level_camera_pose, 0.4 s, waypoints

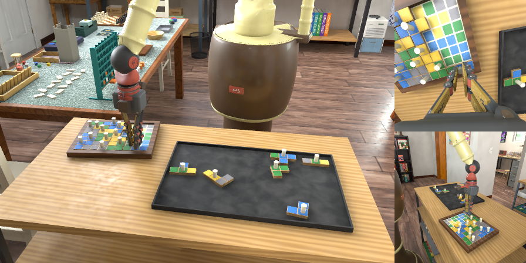R -205 615 982, 1 100 0, 96 -1 -29, 11. Camera 668, 0 51 86, 100 0 0
R449654496501600500596499471011

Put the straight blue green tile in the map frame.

R449654495501600500596499471024
